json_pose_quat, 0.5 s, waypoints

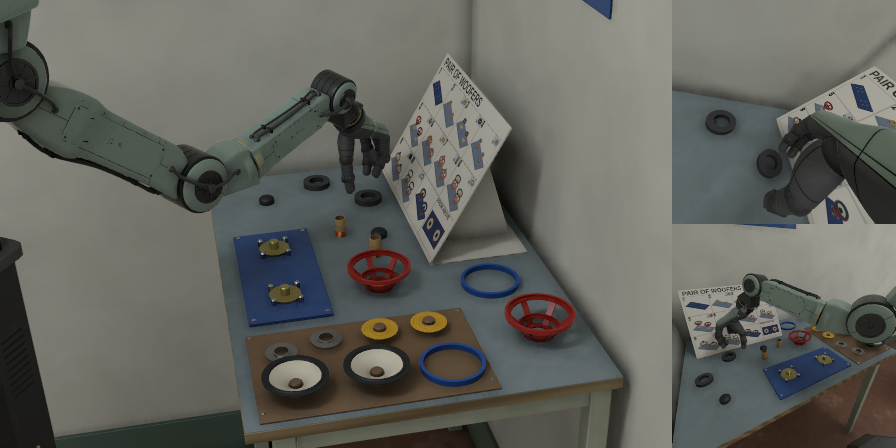R 798 -228 69, -1 0 -100, 99 -12 -1, 67, tips 20 13 149, 30 99 151, 8 99 150, -13 49 80. Base. Camera -947 -1022 999, 79 39 -48, 42 -91 -5
{"arm": {"position": [0.798, -0.228, 0.069], "rotation": [0.003, -0.747, -0.665, 0.005], "gripper": 0.067, "thumb": [0.020, 0.013, 0.149], "index": [0.030, 0.099, 0.151], "middle": [0.008, 0.099, 0.150], "ring": [-0.013, 0.049, 0.080]}, "base": [0.000, 0.000, 0.000]}

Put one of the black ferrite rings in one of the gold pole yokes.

{"arm": {"position": [0.832, -0.227, 0.041], "rotation": [0.000, -0.726, -0.687, 0.000], "gripper": 0.066}}
